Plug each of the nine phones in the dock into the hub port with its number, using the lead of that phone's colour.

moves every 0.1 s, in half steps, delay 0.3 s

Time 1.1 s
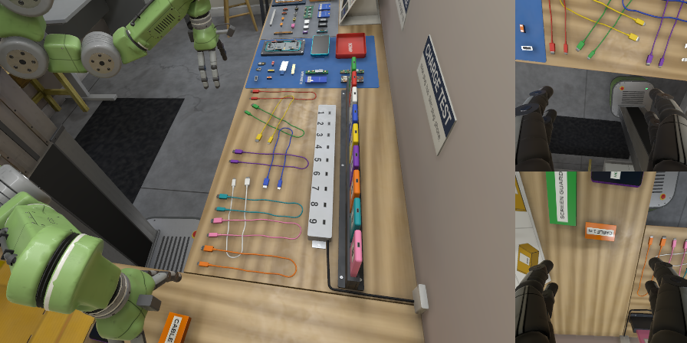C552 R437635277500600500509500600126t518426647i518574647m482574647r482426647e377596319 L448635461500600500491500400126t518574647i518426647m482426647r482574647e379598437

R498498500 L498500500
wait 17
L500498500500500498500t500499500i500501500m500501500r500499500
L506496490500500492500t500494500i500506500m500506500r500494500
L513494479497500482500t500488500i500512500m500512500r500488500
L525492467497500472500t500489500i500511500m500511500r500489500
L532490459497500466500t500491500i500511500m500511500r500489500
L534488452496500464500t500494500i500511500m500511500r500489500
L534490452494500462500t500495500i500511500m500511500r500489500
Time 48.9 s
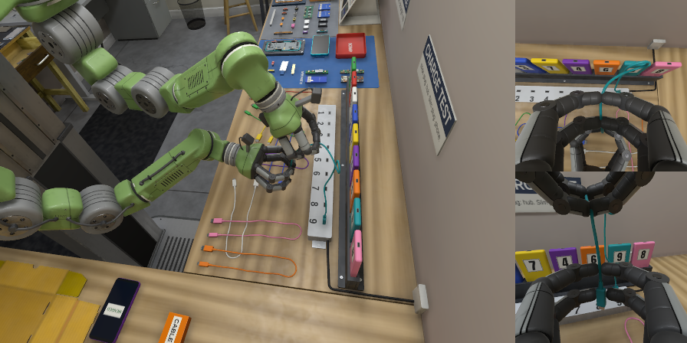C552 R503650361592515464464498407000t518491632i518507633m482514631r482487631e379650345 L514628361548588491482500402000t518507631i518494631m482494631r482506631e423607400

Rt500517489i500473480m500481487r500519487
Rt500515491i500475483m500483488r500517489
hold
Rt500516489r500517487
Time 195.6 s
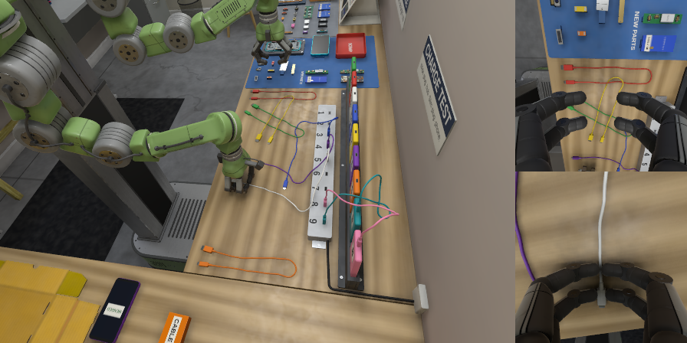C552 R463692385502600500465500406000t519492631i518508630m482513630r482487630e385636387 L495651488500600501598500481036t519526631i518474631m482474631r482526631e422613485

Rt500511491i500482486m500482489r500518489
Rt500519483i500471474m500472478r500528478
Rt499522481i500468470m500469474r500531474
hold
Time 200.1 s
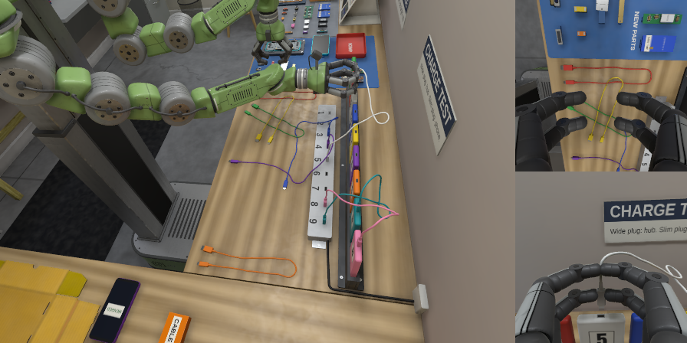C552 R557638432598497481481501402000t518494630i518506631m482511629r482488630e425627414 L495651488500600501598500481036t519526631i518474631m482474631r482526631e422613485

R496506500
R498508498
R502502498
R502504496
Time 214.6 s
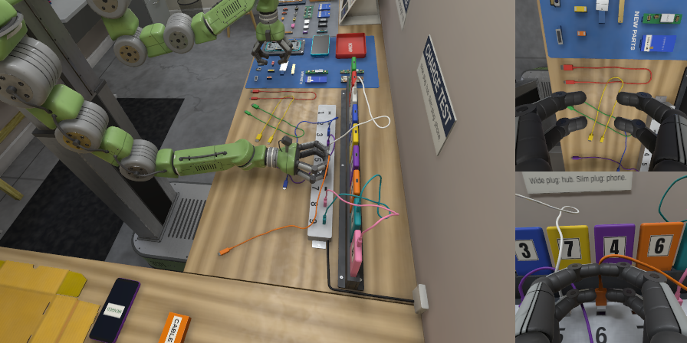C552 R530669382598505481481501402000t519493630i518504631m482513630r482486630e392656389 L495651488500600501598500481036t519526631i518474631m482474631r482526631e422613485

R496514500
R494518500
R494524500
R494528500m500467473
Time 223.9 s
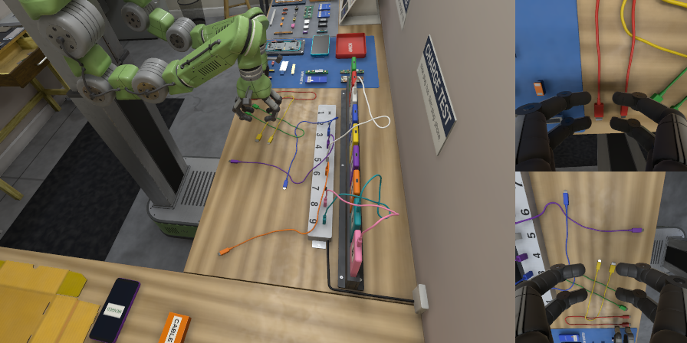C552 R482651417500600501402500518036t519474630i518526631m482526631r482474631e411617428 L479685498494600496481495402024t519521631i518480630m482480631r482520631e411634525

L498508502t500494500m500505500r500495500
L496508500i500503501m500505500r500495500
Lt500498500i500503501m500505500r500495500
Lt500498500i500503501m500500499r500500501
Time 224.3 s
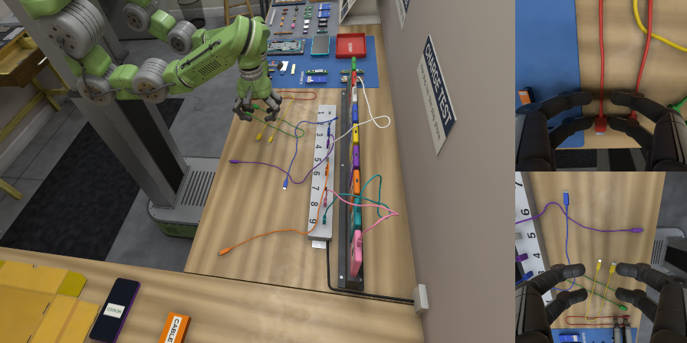C552 R482651417500600501402500518036t519474630i518526631m482526631r482474631e411617428 L479691499494600497482496402018t519516630i518482629m482482631r482518631e410637525

Lt500497501i500503502m500499500r500501500
Lt500497501i500503502
Lt500497500i500503501
Lt500497500i500504501
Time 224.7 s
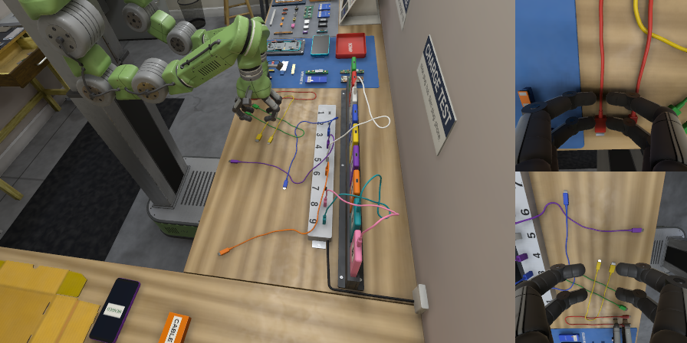C552 R482651417500600501402500518036t519474630i518526631m482526631r482474631e411617428 L479691499495600497482496402011t519513630i518486629m482485631r482514631e410637525

Lt500497500i500504501
Lt500497501i500504501
Li500504501
Lt500497501i500504501
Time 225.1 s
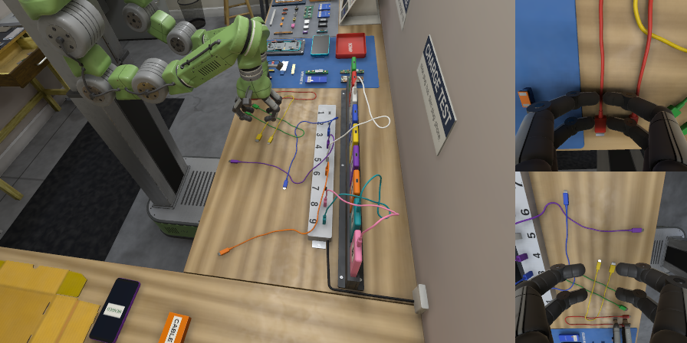C552 R482651417500600501402500518036t519474630i518526631m482526631r482474631e411617428 L479691499495600497482496402002t519509630i518491629m482484631r482515631e410637525

Lt500501500i500500501r500499500
L496508502t500493494i500513492m500514492r500486492
Lt500484487i500524481m500526482r500474482
Lt500478482i500531472m500532473r500468473
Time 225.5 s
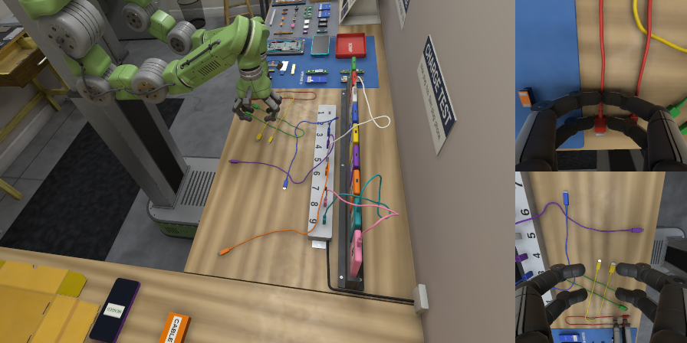C552 R482651417500600501402500518036t519474630i518526631m482526631r482474631e411617428 L479691499495600497482496402000t519507631i518493630m482484631r482515631e410637525

L496502500m500532474r500469474
L496480498i500530473
L498454496498500498500t499480483
L509434488497500486500
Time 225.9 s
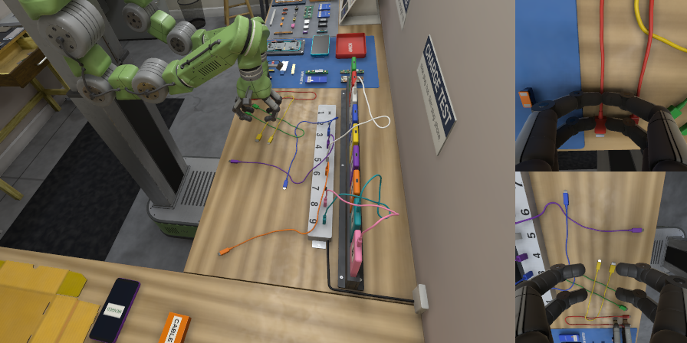C552 R482651417500600501402500518036t519474630i518526631m482526631r482474631e411617428 L480691499495600497482496402000t519506630i518494629m482486630r482513629e410637525

L521432475495500474500
L529444467495500466500
L532462463494498462500
L534472462492498460500
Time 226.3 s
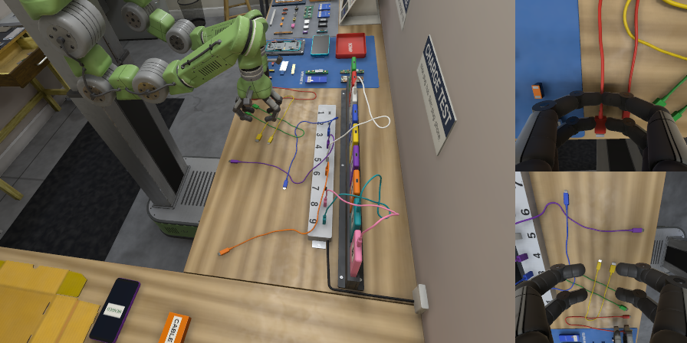C552 R482652417500600501402500518036t519474630i518526631m482526631r482474631e411617428 L480685498497600496482496402000t519506630i518494629m482486630r482513629e409635525

L534472462492500460500
L532472463494500460500
L532472463494500460500
L532472463492500460500
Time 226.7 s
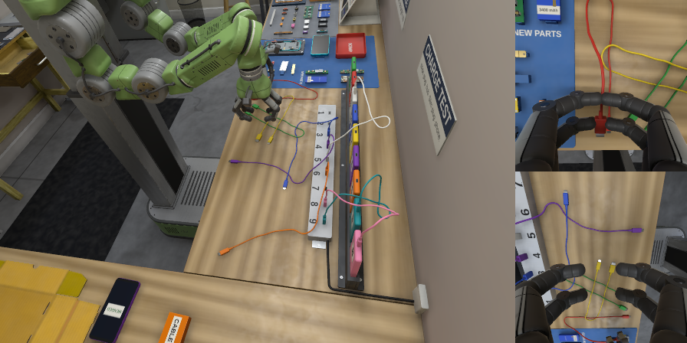C552 R482651417500600501402500518036t519474630i518526631m482526631r482474631e411617428 L488674490525597493482497402000t518506630i518494629m482486630r482513629e406638525

L534474462492498460500
L534476460492498460500
L536476460492500458500
L536478460494500458500
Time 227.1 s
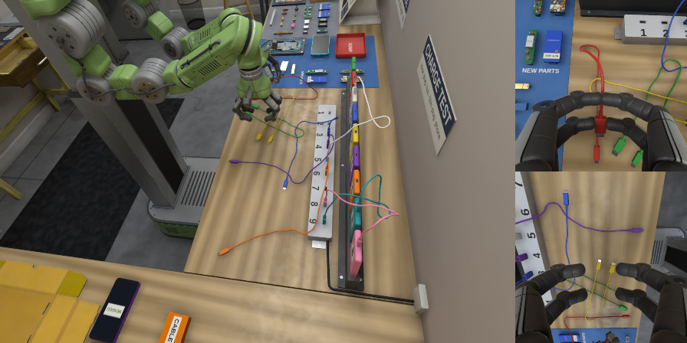C552 R482651417500600501402500518036t519474630i518526631m482526631r482474631e411617428 L497668482551585489481499402000t518506629i518494629m482486630r482513629e402642525

L538480460494500460500
L540486456492500460500
L544490454492500460500
L548498450492500458500
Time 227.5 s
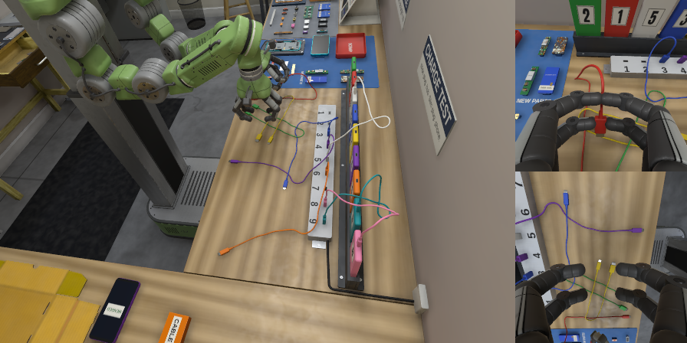C552 R482651417500600501402500518036t519474630i518526631m482526631r482474631e411617428 L504663474571569486482499402000t518506629i518494629m482486630r482513629e400646525

L552502450492500458500
L558510447492500460500
L568518447492500460500
L576532453492500464500
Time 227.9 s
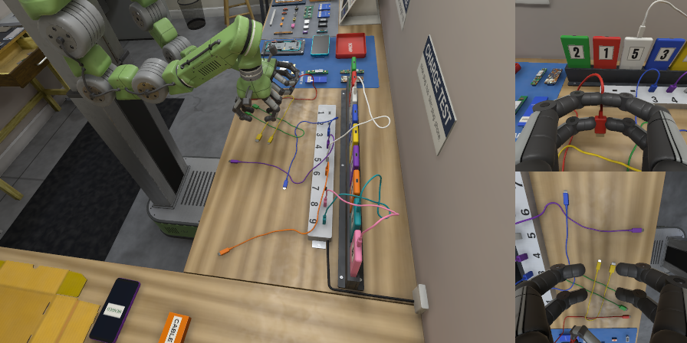C552 R482651417500600501402500518036t519474630i518526631m482526631r482474631e411617428 L516660463589542484482500402000t518506629i518494629m482486630r482513629e402650522

L580540462495502470500
L569538477497502480500
L550532490500500490500
L526518499500500496500
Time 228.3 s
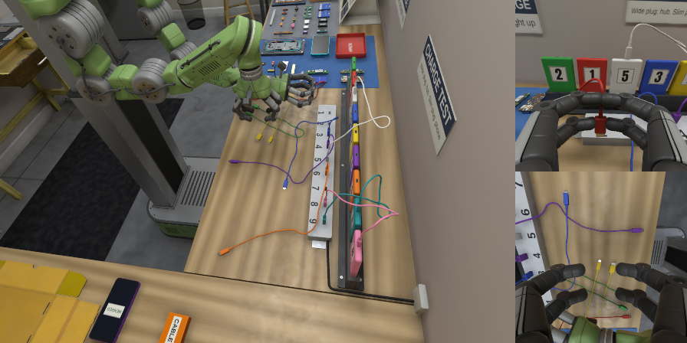C552 R482651417500600501402500518036t519474630i518526631m482526631r482474631e411617428 L530663452597515483483500402000t518506629i518494629m482486630r482513629e411652514

L508504504500500498500
hold
hold
hold
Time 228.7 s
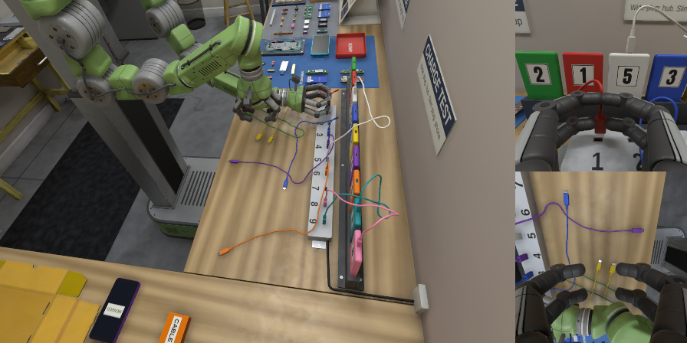C552 R482652417500600501402500518036t519474630i518526631m482526631r482474631e411617428 L541669448598505482482500402000t518506629i518494629m482486630r482513629e421651508

hold
hold
L500498502
hold
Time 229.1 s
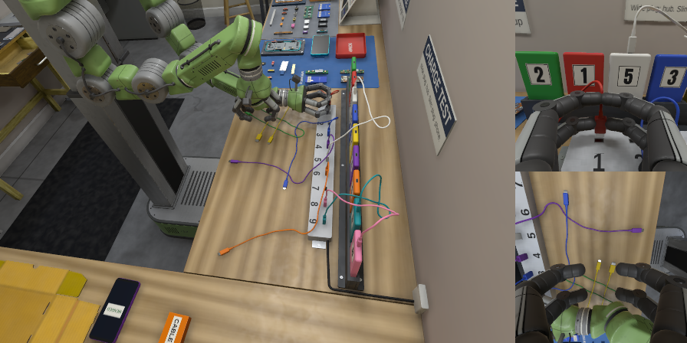C552 R482651417500600501402500518036t519474630i518526631m482526631r482474631e411617428 L541669449598505482482500402000t518506629i518494629m482486630r482513629e421651508

hold
hold
L500508502
L502516502500500498500
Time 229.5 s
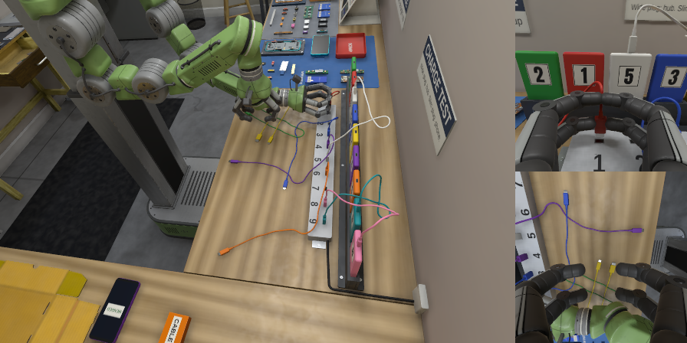C552 R482651417500600501402500518036t519474630i518526631m482526631r482474631e411617428 L542669449598505482482500402000t518506629i518494629m482486630r482513629e421651507

L502516502
L500512502
L498510502
L496512502
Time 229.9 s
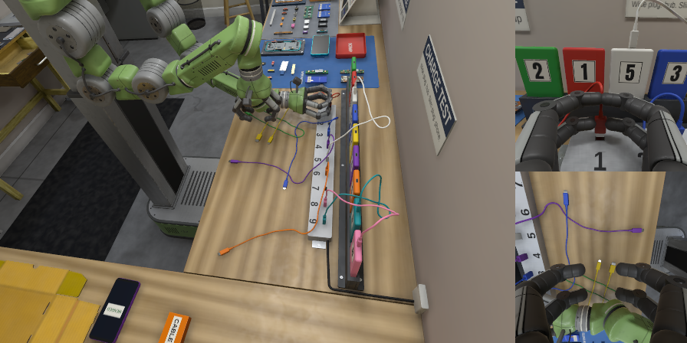C552 R482651417500600501402500518036t519474630i518526631m482526631r482474631e411617428 L542671449598504482482501402000t518506629i518494629m482486630r482513629e422651507

L496518502
L496524502
L494528502
L494526502
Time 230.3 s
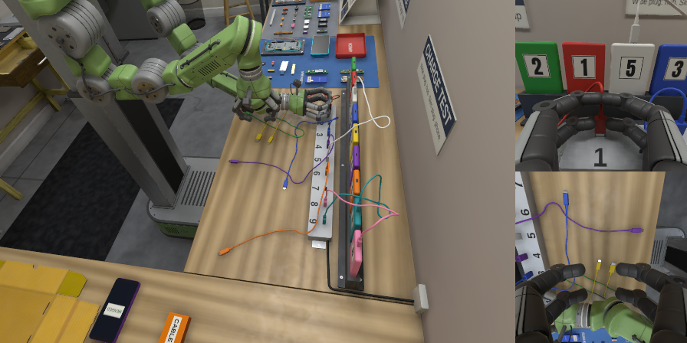C552 R482651417500600501402500518036t519474630i518526631m482526631r482474631e411617428 L542673449598504482482500402000t518506629i518494629m482486630r482513629e422650507

hold
hold
L496526504
hold
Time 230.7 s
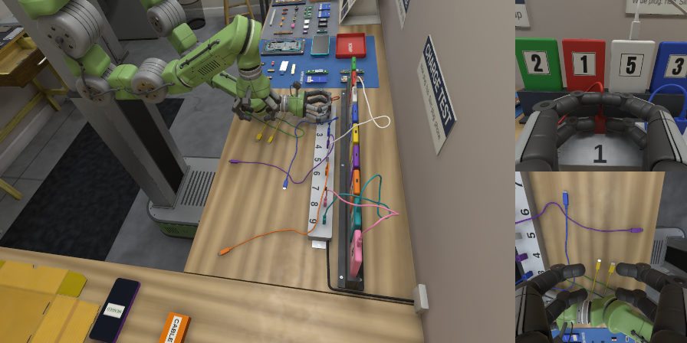C552 R481651417500600501402500518036t519474630i518526631m482526631r482474631e411617428 L542675449598503482482500402000t518506629i518494629m482486630r482513629e423650506

hold
R497500476 L494516504r500469475
R492500450 L494508504t500487489i500521482m500525482r500476483
R487500423 L496504502t500502497i500502495m500508494r500493495
R482500405 L494500502t500505501i500495501m500503500r500498501
R478498397 L494498502t500512502i500487502m500495501r500505502
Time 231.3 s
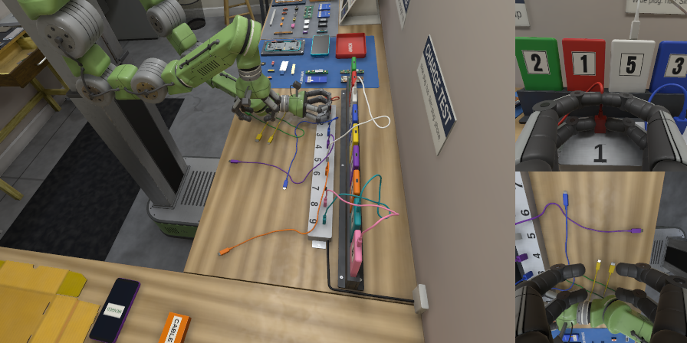C552 R481651416500600501402500518036t519474630i518526631m482526631r482474631e411617428 L542675449598503482482500402000t518506629i518494629m482486630r482513630e423650506

R477498395498500500500 L492496502t500518502i500479503m500488501r500512501
R477498395 L482492505t500518501i500479501m500481499r500519499
R477498395e506482456 L466488509t500516503i500482504m500482503r500519503e490506506
R478498397e506476456 L452484512500500502500t500513508i500484510m500484510r500517510e461512524
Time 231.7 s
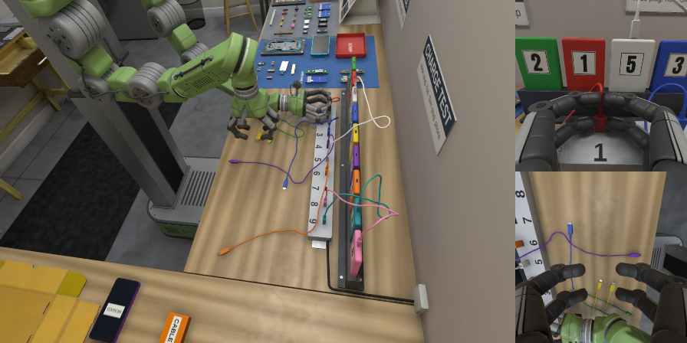C552 R479652399500600501402500518036t519474630i518526631m482526631r482474631e410616421 L542675449598504482482500402001t518510629i518492629m482486630r482514630e422651507

R478498405 L445476514500498506500t500509509m500491510r500510510
R483500425 L443464515503498518500r500504506
R488496446 L447446514505498528500i500499502
R493496472 L448438512506500536500
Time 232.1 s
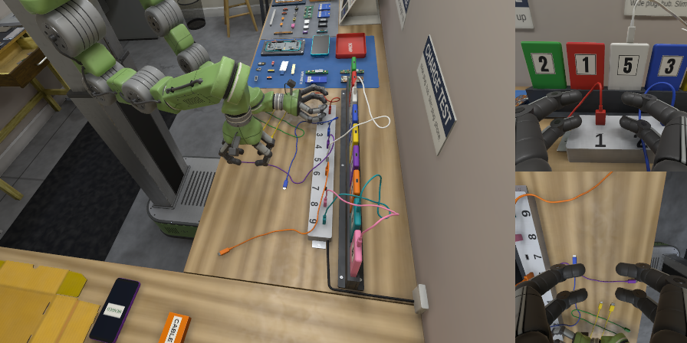C552 R474652374500600501402500518036t519474630i518526631m482526631r482474631e411612411 L536673450598505482482501402053t518535635i518465636m482464635r482536635e416652510

L450440510506500538500
L454446504502498540500
R500500504 L458456500496494542500t500501500
L462466496490488542500
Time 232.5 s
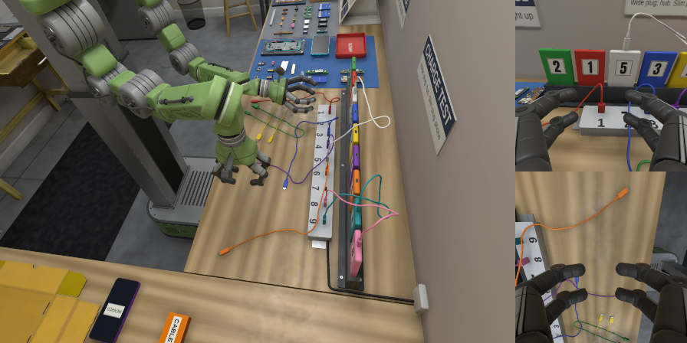C552 R472652361500600501402500518036t519474630i518526631m482526631r482474631e412610405 L524664453596524483483500401063t518539641i518460641m482460641r482540641e408653516

L466478491486480543500
L469486487480474543500
L471494483478468543500t500498498i500503496m500503496r500497496
L473498483478464543500t500494493i500508489m500508489r500491489
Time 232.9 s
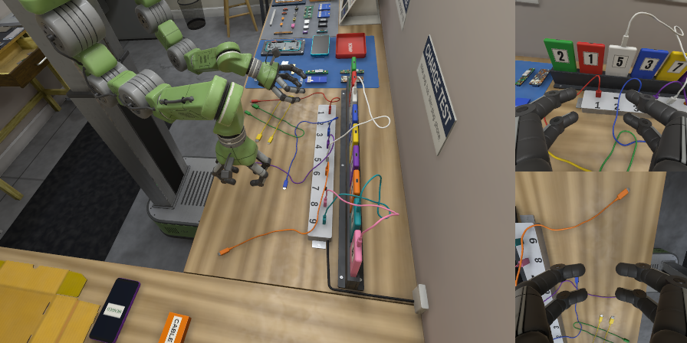C552 R472652361500600500402500518036t519474630i518526631m482526631r482474631e413611405 L515655452585550485487493401063t518539641i518460641m482460641r482540641e409648514

L473500481480462541500t500489490i500512490m500512490r500488490
L473500481482462541500i500511494m500511494r500489494
L473502481482460541500t500494496i500510498m500510498r500490498
L473504481484458541500i500506500m500505500r500495500
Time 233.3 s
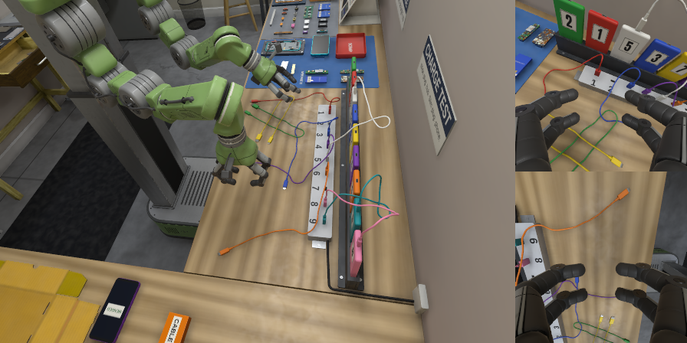C552 R472652361500600500402500518036t519474630i518526631m482526631r482474631e412611405 L508655449569572492513477404056t518537638i518464637m482464637r482535636e416641505

L473512483488458539500t500496500i500505500m500505500r500495500
L471520481490458538500t500494500i500505500m500505500r500495500
L469530479492458538500
L467544477494458538500t500496500
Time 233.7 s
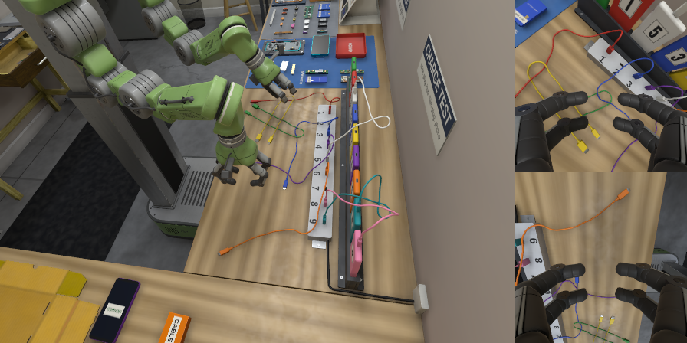C552 R472652361500600500402500518036t519474630i518526631m482526631r482474631e412611405 L502656444547588499547474416034t518527631i518477631m482477631r482523630e424632497

L467558477498460536500t500497500
L469574477499466534500t500501500i500501500m500501500r500499500
L471582481499474530500t500497498i500507497m500507497r500493497
L481574489499482522500t500498500i500499500m500500501r500500501
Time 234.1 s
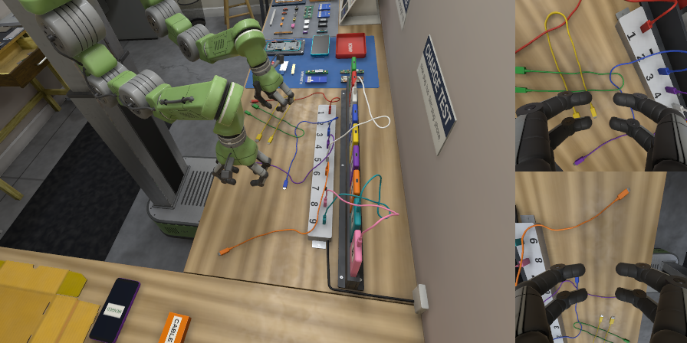C552 R472652361500600500402500518036t519474630i518526631m482526631r482474631e412611405 L495663439520598504577486437024t518521631i518481631m482481630r482519630e431625490

L490554496499490512500i500498501m500499501r500502501
L496528502m500497501
hold
L498498502
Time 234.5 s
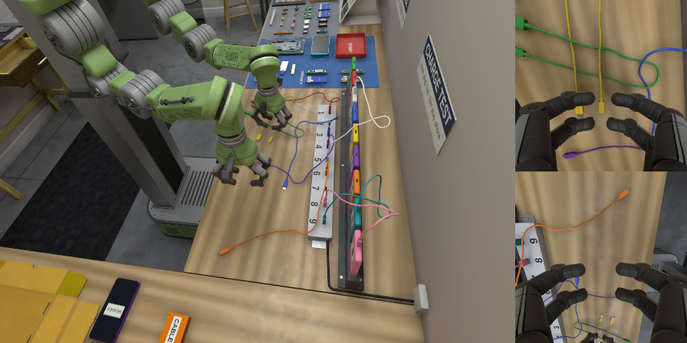C552 R472652361500600500402500518036t519474630i518526631m482526631r482474631e412611405 L489679435498600506589505454018t518519630i518485629m482485629r482515629e436624486

L498498502500500500500
hold
hold
hold
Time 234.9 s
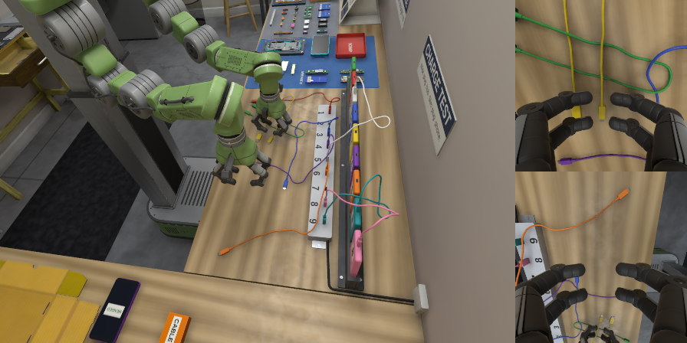C552 R472652361500600500402500518036t519474630i518526631m482526631r482474631e412611405 L489683435496600505589506456020t518518631i518482631m482482630r482518631e437625486

hold
R498496504
R498496506
hold
hold
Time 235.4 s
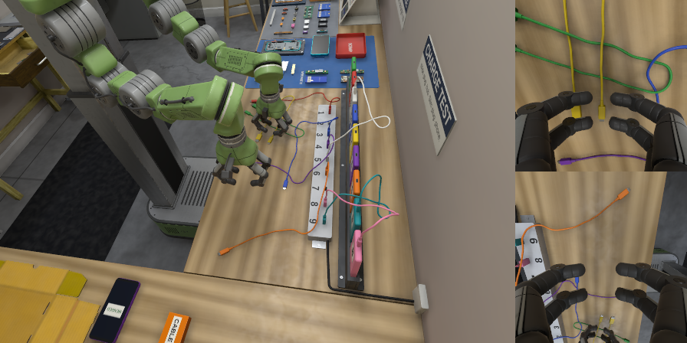C552 R472652361500600500402500518036t519474630i518526631m482526631r482474631e412611405 L489683435495600506589507456020t518518631i518482631m482482630r482518631e437625486

hold
L498518502498498500500
L496536502498494500500
L496540504
L498530502t500496500i500503500m500503500r500497500
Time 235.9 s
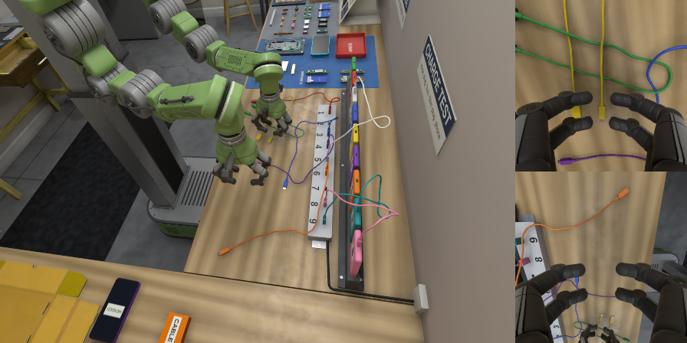C552 R472652361500600500402500518036t519474630i518526631m482526631r482474631e412611406 L489683435495600506589507456020t518518631i518482631m482482630r482518631e437625486

L498518502t500494500i500505500m500505500r500495500
L498508502i500505500r500495500
Lt500496499i500506499m500505500r500495500
Lt500497500i500505500r500495501
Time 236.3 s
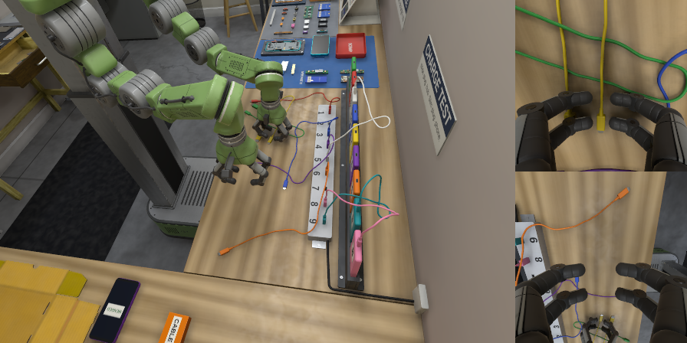C552 R472652361500600500402500518036t519474630i518526631m482526631r482474631e412610406 L489691435495600505591507458019t518517631i518482631m482482630r482518631e437627486

Li500505500m500504501r500495500
Lt500497500i500505500m500499500r500501500
Lt500496500i500505500m500499500
Li500505500
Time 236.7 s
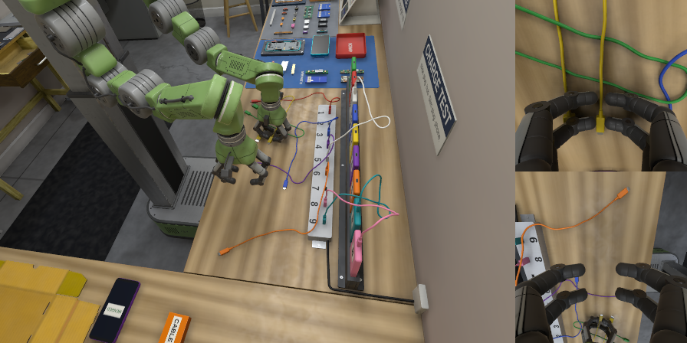C552 R472651361500600500402500518036t519474630i518526631m482526631r482474631e412611406 L489691435495600504591506458006t518511630i518489631m482487630r482512631e437627486

Lt500496500i500505500r500501500
Lt500495499i500506499
Lt501499499i500502498r500499500
Lt501491493i500515489m500514493r500486492
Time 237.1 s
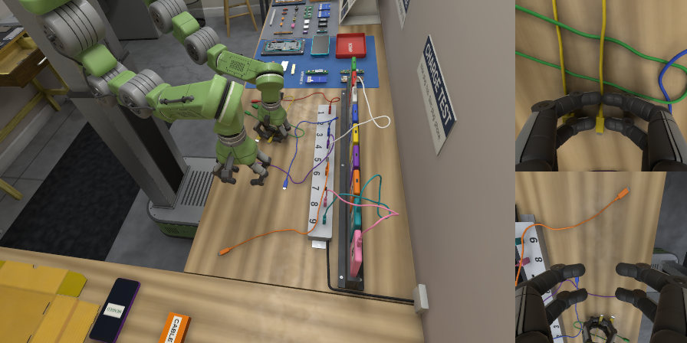C552 R472652361500600500402500518036t519474630i518526631m482526631r482474631e412611406 L489691435495600504591507458000t518508631i518493631m482486630r482512630e437627486

Lt500483485i500527477m500525482r500474481
Lt500477479i500533467m500531474r500469473
Lt500478480i500533468m500530475
hold
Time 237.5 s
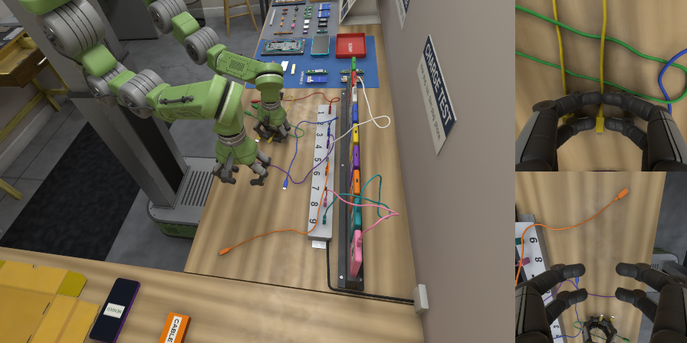C552 R472652361500600500402500518036t519474630i518526631m482526631r482474631e412611406 L489691434495600505591506458000t519507631i518494632m482487629r482511630e437627486

hold
hold
hold
hold
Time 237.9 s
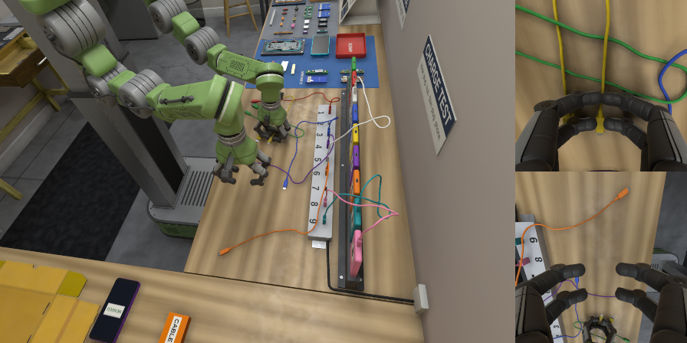C552 R472652361500600500402500518036t519474630i518526631m482526631r482474631e412611406 L489691434495600504591507458000t518507631i518495631m482488629r482511630e437627486

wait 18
L498482508500498498500
L501456514500496496500
L511430530498486492500
L518422547496476490500
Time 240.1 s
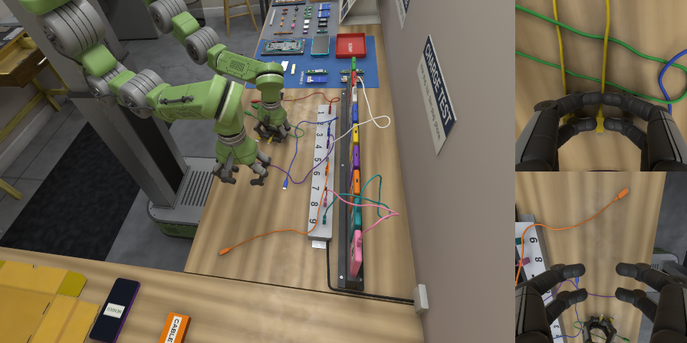C552 R472652361500600500402500518036t519474630i518526631m482526631r482474631e412610406 L489691435494600505591507458000t518507631i518495631m482487629r482511630e437627486

L523420559496470490500
L527424565496468490500
L529430565493466488500
L529436565493466488500
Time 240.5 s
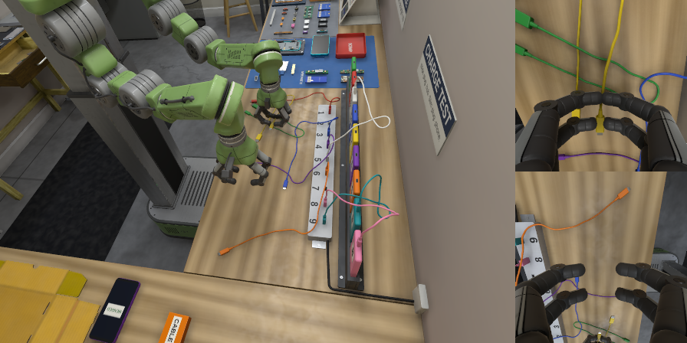C552 R472652361500600500402500518036t519474630i518526631m482526631r482474631e412610406 L492677442500600502595501470000t518507631i518495631m482487629r482511630e435628491

L527444565494466490500
L527452563494466492500
L525462561494466492500
L525470561494466492500
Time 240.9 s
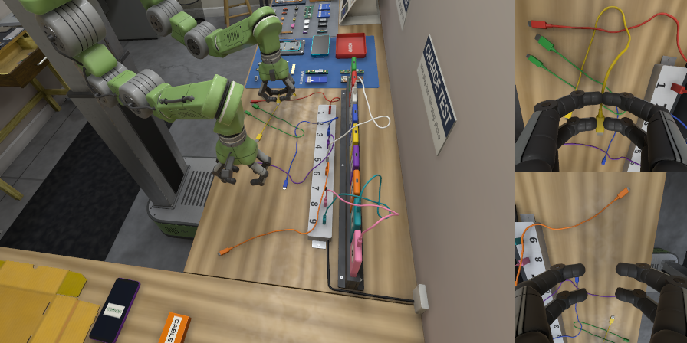C552 R472652361500600500402500518036t519474630i518526631m482526631r482474631e412610406 L498663455509600498599491494000t518507631i518495631m482487629r482511630e435628498

R498498502 L525476561492466492500
L525478559490466492500
L523482559490466492500
L523482559492466492500
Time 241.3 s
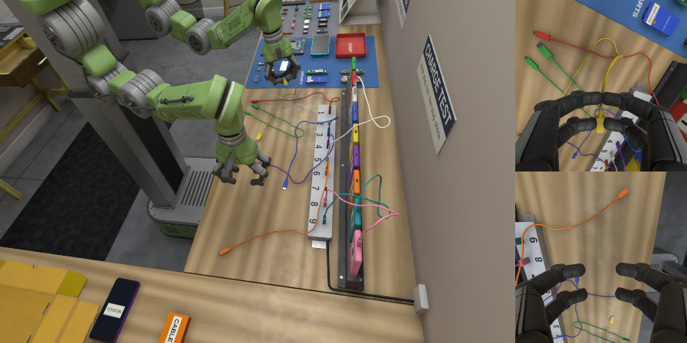C552 R472652361500600500402500518036t519474630i518526631m482526631r482474631e412610406 L504655467515599495597486519000t518507631i518495631m482487629r482511630e435628505

L523484561492466492500
L523486563490466490500
L521492565487468489500
L519498567485470489500
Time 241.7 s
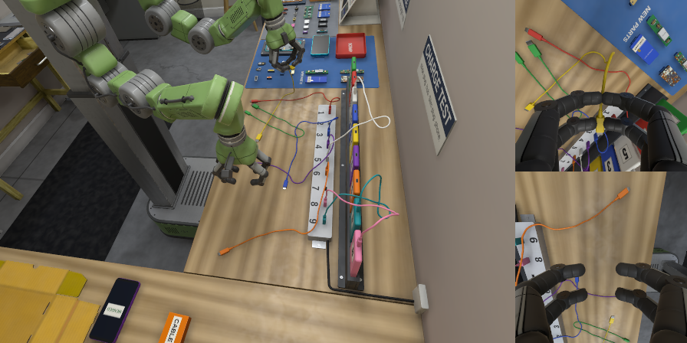C552 R472652361500600500402500518036t519474630i518526631m482526631r482474631e412610405 L509652478522597493590483541000t518507631i518495631m482487629r482511630e435631511

L519504571485470489500
L519510575485472487500
L517514577483472485500
L517516579483472483500
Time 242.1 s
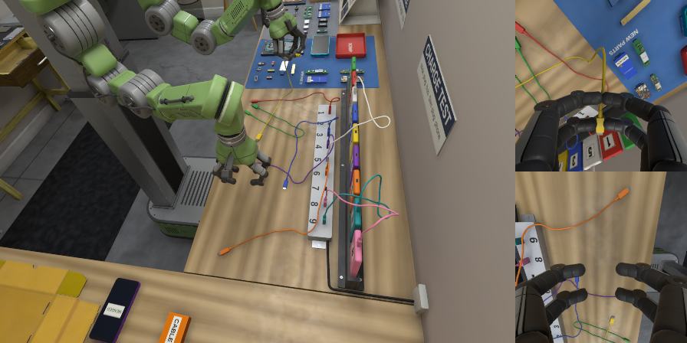C552 R472652361500600500402500518036t519474630i518526631m482526631r482474631e412610405 L514650493532594489574482565000t518507631i518495631m482487629r482511630e434636517

L517518577483474483500
L515520573483476485500
L513516562485480487500
L508510546490484490500
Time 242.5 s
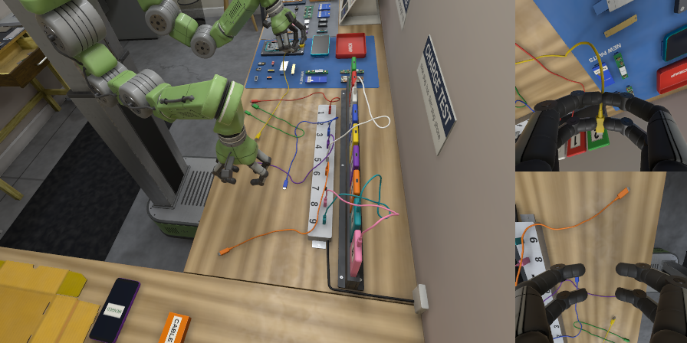C552 R472651361500600500402500518036t519474630i518526631m482526631r482474631e412610405 L519653509545588486557483581000t518506631i518495631m482487629r482511630e430643525

L503506524496492494500
hold
hold
hold
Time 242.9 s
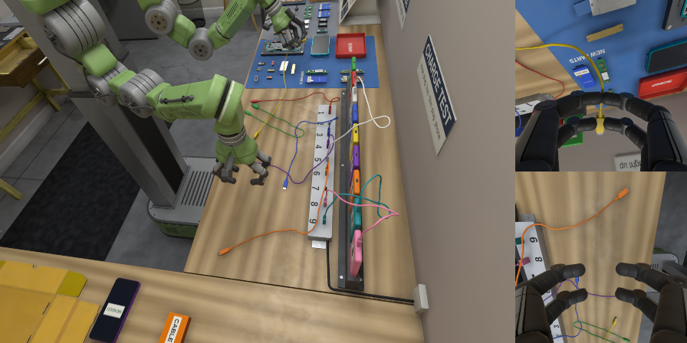C552 R472651362500600500402500518036t519474630i518526631m482526631r482474631e412610405 L521656520553583485545487588000t518506631i518495631m482487629r482511630e425648531

L498498502
R498498506t500503500i500497500m500497500r500503500
R501502526498494498500t500508500i500494500m500495500r500505500
R506506552498486496500t500510500m500495500r500505500
